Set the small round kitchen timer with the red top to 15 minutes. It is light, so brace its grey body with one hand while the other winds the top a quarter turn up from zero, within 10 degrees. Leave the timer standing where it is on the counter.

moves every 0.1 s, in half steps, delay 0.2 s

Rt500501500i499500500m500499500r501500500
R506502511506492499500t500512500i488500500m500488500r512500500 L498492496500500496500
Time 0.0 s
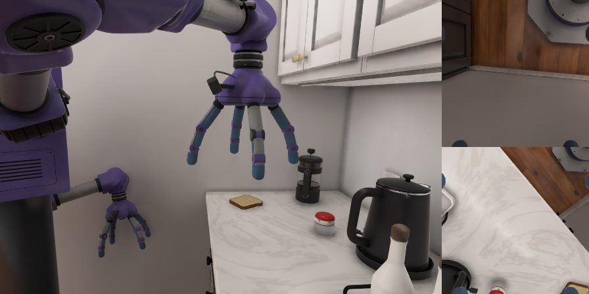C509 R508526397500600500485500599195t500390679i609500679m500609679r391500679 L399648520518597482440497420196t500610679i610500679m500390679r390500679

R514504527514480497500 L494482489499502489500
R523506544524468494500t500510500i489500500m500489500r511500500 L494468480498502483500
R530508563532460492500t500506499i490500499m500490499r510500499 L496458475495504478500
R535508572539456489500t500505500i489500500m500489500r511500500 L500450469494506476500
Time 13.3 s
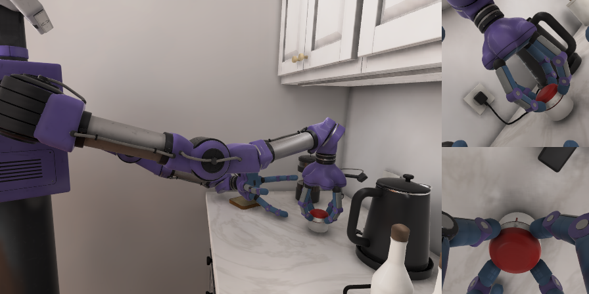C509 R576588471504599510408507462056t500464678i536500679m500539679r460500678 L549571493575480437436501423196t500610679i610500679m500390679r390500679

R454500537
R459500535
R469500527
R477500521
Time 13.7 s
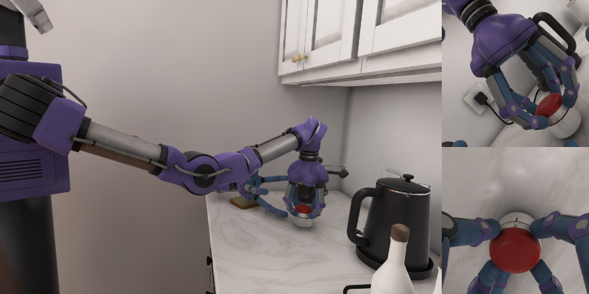C509 R567588478504599510408508462056t500464678i536500679m500539679r460500678 L549571493575480437436501423196t500610679i610500679m500390679r390500679

R484504513
R489506510t501513494m501479491r515501494
R492504506
R494502505
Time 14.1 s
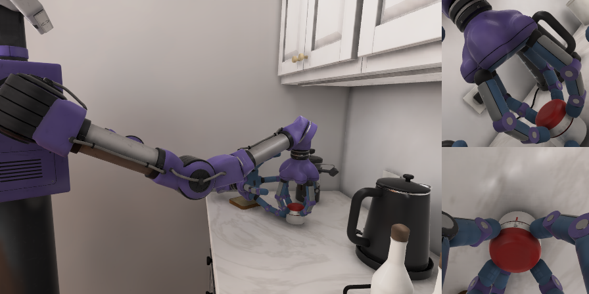C509 R562588482504599510408508462056t500463678i536500679m500539679r460500678 L549572493576481437436500423196t500610679i610500679m500390679r389501678

Lr502497501
hold
Lr503496501
R496504505
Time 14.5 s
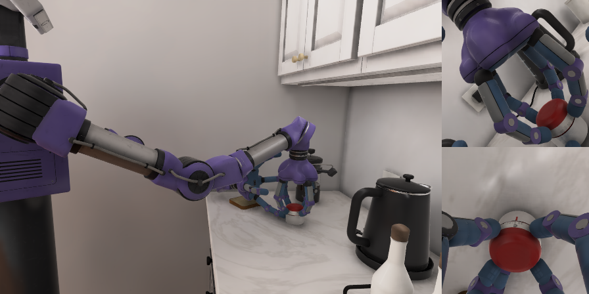C509 R561588482505599509408508463056t500463678i536500679m501538679r460500678 L549572494576483437436500423196t500610679i610500679m500390679r389502678

R496508505502500504500 Lr503495501
R496510505502512504500
R496508505502528504500
R494508505501546502500t501514494i486503494m499480491r514500495 Lr503495502
R494508505501564502500
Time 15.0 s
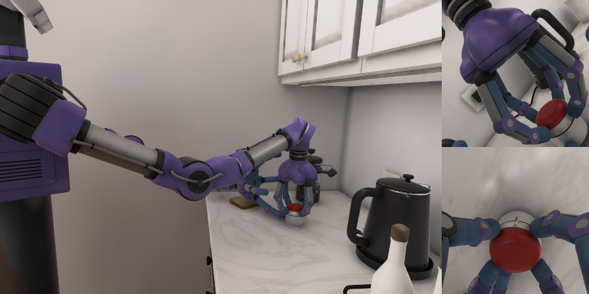C509 R562588482505599509404507472056t500463678i536499679m501538679r461501678 L549572494576483437436500423196t500610679i610500679m500390679r389500678

R494508505501574502500
R494508505503576501500t501514495i484503494r513500496 Lr504498501
R494508505503576501500 Lr504498501
R494508505501576502500
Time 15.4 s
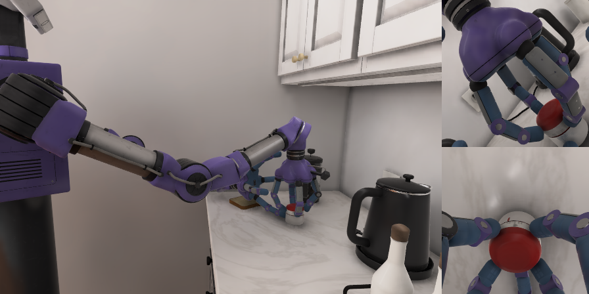C509 R561588482510599506403508521055t500463678i536499678m501538679r461500678 L549572494576483437436500423196t500610679i610500679m500390679r390499679

R495508507502576504500t501515494
R495506507502576504500
R496506505501572502500 Lr504499501
R495506507501566502500
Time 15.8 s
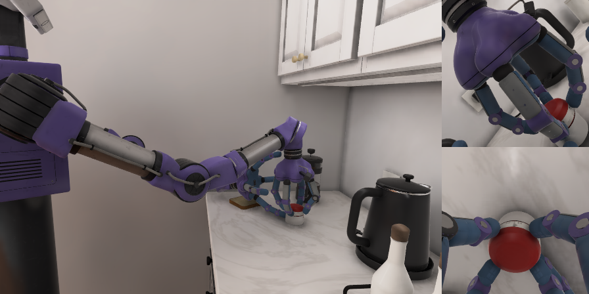C509 R561589482511599501424508564056t500463679i536499678m500538678r460500678 L549572494576483437436500423196t500610679i610500679m500390679r389499679

R496506505501558502500
R496506505501546502500 Lr505500502
R497506506501530502500
hold
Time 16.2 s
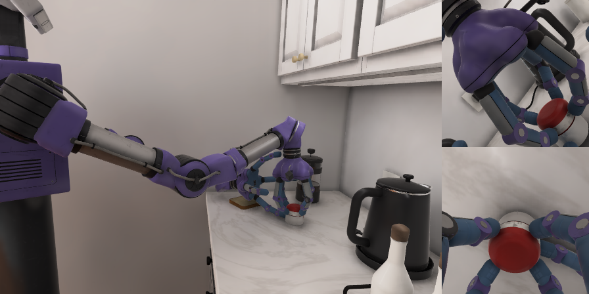C509 R561589482511599496460508591056t500463679i535500678m500538678r460500678 L549572494576483437436500423196t500610679i610500679m500390679r389499678

Lr505501502
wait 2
R506500499 Lr506501503
R518494491
R533492476
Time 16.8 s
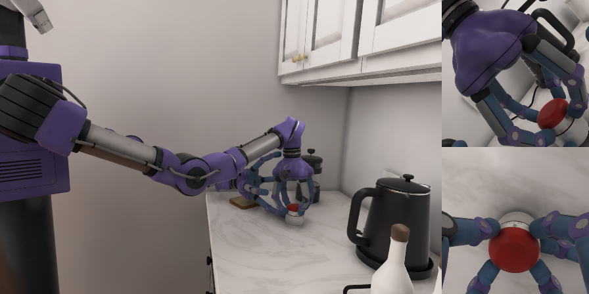C509 R561589483511599495469508595056t500463679i535500678m500538678r460499678 L549572494576483437436501423196t500610679i610500679m500390679r389499678

R546494463 Lr500501500
R553498455 L497500499497500499500r496500498
R555498454
R553496455
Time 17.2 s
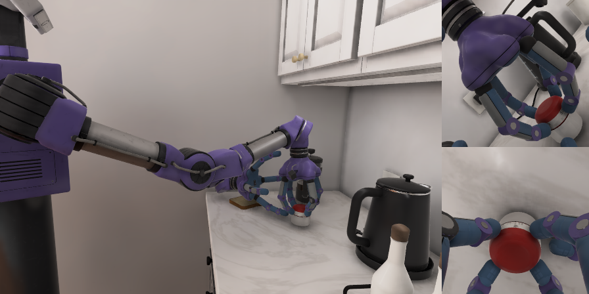C509 R567588478510599496468507595056t500464678i535501678m500539679r460500678 L549571493576481437436501423196t500610679i610500679m500390679r395500681

R550496458 L500498500
R540498468t501514494i486501495
R528498476
R514502488
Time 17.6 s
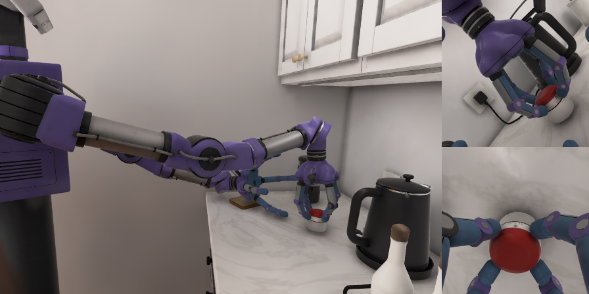C509 R578588469509600496468507595056t500464678i535501678m500539679r460500678 L549571493576480438436500423196t500610679i610500679m500390679r391500679

R507504496
hold
hold
R500500500
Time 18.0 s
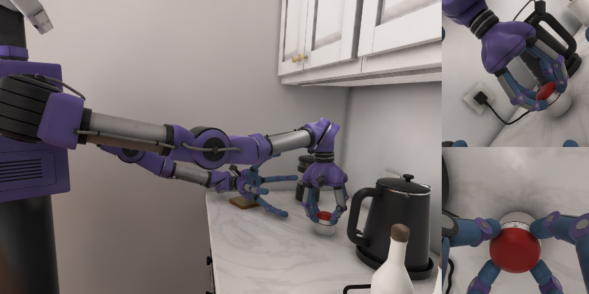C509 R582588466509599496468507595056t500464678i535501679m500539679r460500678 L549571493576480437436500423196t500610679i610500679m500390679r391500679

hold
hold
R500502500t500507497i493500497m501489496r507500497
Rt500500501i499500500m500499500r501500500
Rt500498500i502500500m500502500r498500500
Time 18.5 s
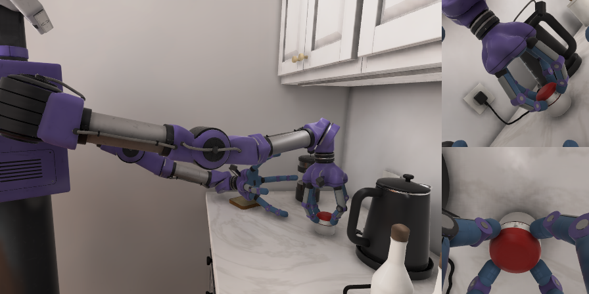C509 R582588466510599496468507595056t500464678i535501679m500539679r460500678 L549571493575480437436500423196t500610679i610500679m500390679r391500679

Rt500496500i504500500m500504500r496500500
Rt500489499i512500499m500510499r489500500
Rt500484499i518500499m500514499r485500500
Rt500489500i513500500m500510500r491500500
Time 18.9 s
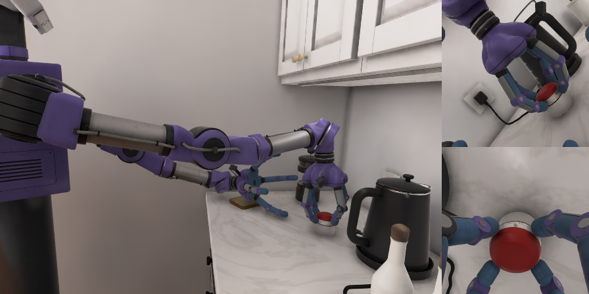C509 R582589466510599496468507595065t500458679i540500679m500543679r455501678 L549571493576480437436500423196t500610679i610500679m500390679r391500679

Rr497500500
hold
hold
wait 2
R500496500
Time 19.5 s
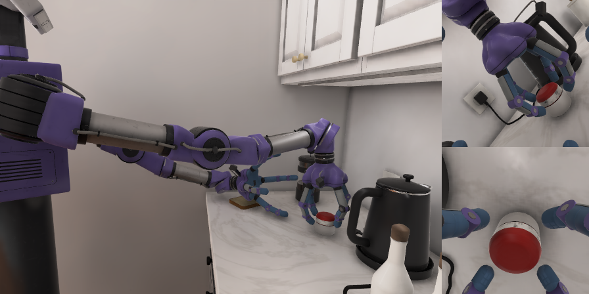C509 R582589466510599496468507595086t500447679i553500679m500553679r447501679 L549571493576480437436500423196t500610679i610500679m500390679r391500679

R500492500
R500484500500494500500
R499478498498482501500
R499476498497460499500
R500480500496436500500
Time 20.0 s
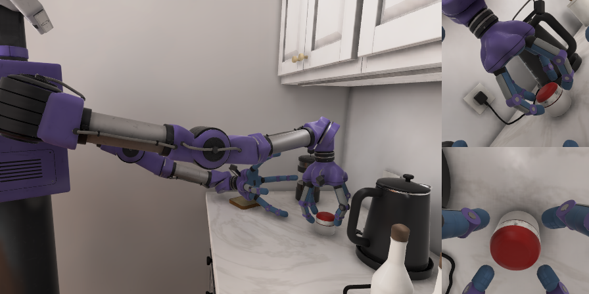C509 R582587466510599496467507594086t500447679i553500679m500553679r447501679 L549571493575480437436500423196t500610679i610500679m500390679r391500679

R500486500493420499500
R500490500493414499500
R497496499495414498500
R499498498495420498500
